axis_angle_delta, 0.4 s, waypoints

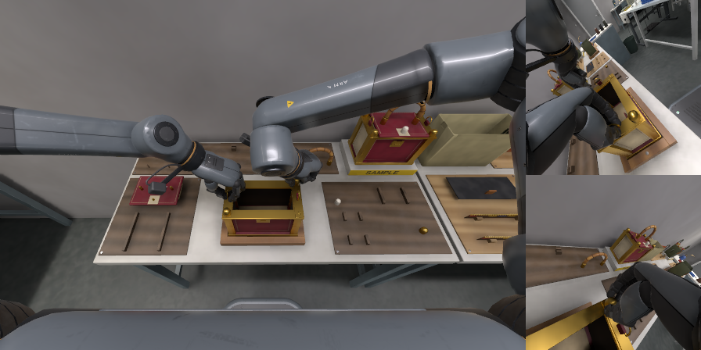R 440 -88 930, 0 0 -100, 59 -80 0, 11, tips 17 33 123, 25 61 124, 6 61 124, -13 42 57. L 393 88 927, 0 0 -100, 0 100 0, 0, tips 16 -38 122, 24 -53 124, 6 -54 124, -14 -43 56. Base. Head 0 55. Camera 121 1 1406, 57 0 -82, 0 -100 0

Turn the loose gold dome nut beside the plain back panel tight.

right position: 0.2 -0.2 0.0; rotation: -0.01 0.01 -1.00 46.8; gripper: 0.0; thumb: 0.2 1.7 -0.6; index: -0.1 -0.7 -0.2; middle: 0.0 -0.7 -0.3; ring: 0.0 0.0 0.0
left position: 0.1 0.1 -0.5; rotation: 0.52 0.40 0.75 0.3; thumb: 0.8 -3.8 -2.2; index: -0.2 2.0 -1.0; middle: 0.0 1.9 -1.0; ring: 0.0 0.0 0.0
base: 0.0 0.0 0.0
head: 0.1 0.0
